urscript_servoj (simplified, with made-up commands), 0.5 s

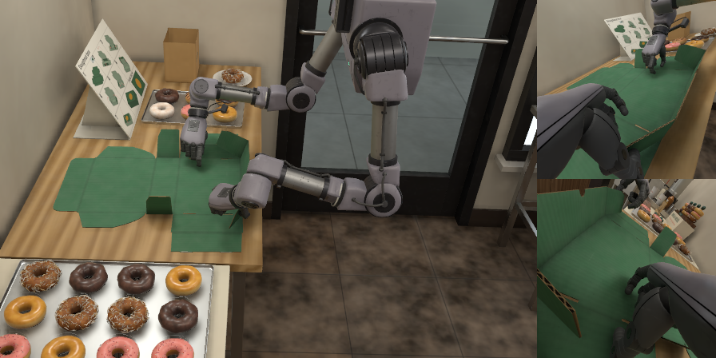R joints 18 -3 79 33 -91 -79, 491 -142 844, 0 0 -100, 13 99 0, 35, tips 15 12 112, 24 81 114, 5 43 75, -11 40 66, -27 38 59. L joints -12 12 117 49 -73 -22, 377 178 896, -11 -37 -92, -83 54 -12, 36, tips 16 -12 113, 24 -81 114, 5 -44 75, -11 -40 66, -27 -38 60. Torso joints 559. Base. Camera 343 1507 1922, -4 -82 -57, -100 1 5
right: servoj([0.3213, -0.0610, 1.3829, 0.5802, -1.5939, -1.3730])
right: rq_move(163)
right: set_thumb([0.015, 0.012, 0.112])
right: set_index([0.024, 0.081, 0.114])
right: set_middle([0.005, 0.043, 0.075])
right: set_ring([-0.011, 0.040, 0.066])
right: set_little([-0.027, 0.038, 0.059])
left: servoj([-0.2127, 0.2022, 2.0461, 0.8531, -1.2742, -0.3900])
left: rq_move(160)
left: set_thumb([0.016, -0.012, 0.113])
left: set_index([0.024, -0.081, 0.114])
left: set_middle([0.005, -0.044, 0.075])
left: set_ring([-0.011, -0.040, 0.066])
left: set_little([-0.027, -0.038, 0.060])
set_torso([0.559])
set_base([0.000, 0.000, 0.0000])

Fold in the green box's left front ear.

right: servoj([0.3170, -0.0606, 1.3684, 0.5815, -1.5796, -1.3851])
right: rq_move(154)
right: set_thumb([0.013, 0.010, 0.114])
right: set_index([0.024, 0.083, 0.115])
left: servoj([-0.0087, 0.0421, 1.8731, 0.8918, -1.4172, -0.5214])
left: rq_move(161)
left: set_index([0.024, -0.081, 0.115])
left: set_ring([-0.011, -0.040, 0.067])
